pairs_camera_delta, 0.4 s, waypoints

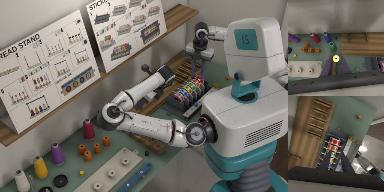R 268 -105 2011, 2 75 66, 88 30 -37, 36. L -20 41 1786, -41 49 77, 52 -56 64, 26. Base. Camera 1382, -2 -75 -66

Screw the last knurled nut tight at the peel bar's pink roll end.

R: position x=+0 y=+0 z=+0 rotation rx=+0.0 ry=+0.0 rz=+0.0 | L: position x=+136 y=-22 z=+54 rotation rx=+0.2 ry=+4.1 rz=+3.1 grip=-26 | base forward=+0 left=+0 turn_left=+0.0
